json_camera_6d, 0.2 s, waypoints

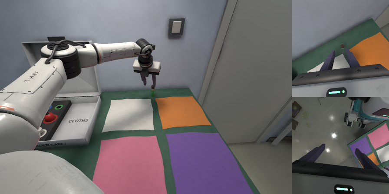R 385 42 -18, 0 81 59, -79 -36 50, 128. L 23 -80 759, 13 47 87, 96 16 -23, 46. Base. Head 38 36. Camera 495, 0 -81 -59
{"right": {"position": [0.385, 0.042, -0.018], "rotation": [-0.616, 0.464, -0.636, -0.788, -0.362, 0.499], "gripper": 0.128}, "left": {"position": [0.023, -0.080, 0.759], "rotation": [0.248, -0.865, 0.435, 0.960, 0.160, -0.228], "gripper": 0.046}, "base": [0.000, 0.000, 0.000], "head": [0.662, 0.628]}

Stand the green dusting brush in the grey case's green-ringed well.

{"right": {"position": [0.385, 0.042, -0.018], "rotation": [-0.616, 0.463, -0.637, -0.788, -0.362, 0.498], "gripper": 0.128}, "left": {"position": [0.039, -0.075, 0.776], "rotation": [0.263, -0.867, 0.424, 0.955, 0.172, -0.240], "gripper": 0.046}, "base": [0.000, 0.000, 0.000], "head": [0.659, 0.627]}
